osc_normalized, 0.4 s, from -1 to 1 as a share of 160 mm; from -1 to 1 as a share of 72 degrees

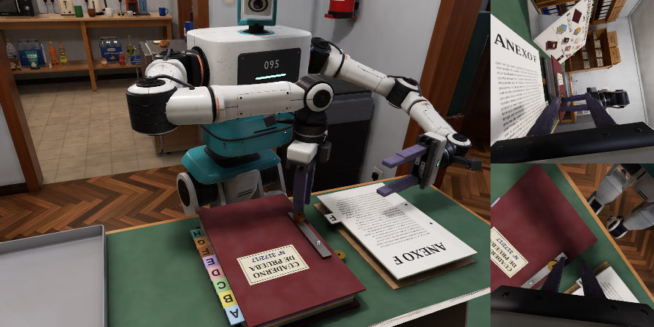R 423 -96 76, 1 1 -100, -52 86 0, 37. L 507 75 138, -1 -100 -5, 0 -5 100, 64. Base. Camera 907 -564 536, -74 48 -48, 53 85 2

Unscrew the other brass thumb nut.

[0.018, -0.140, 0.002, 0.000, 0.000, 0.000, 0.41, 0.000, 0.000, 0.000, 0.000, 0.000, 0.000, -0.01, -0.002, -0.001, -0.001]
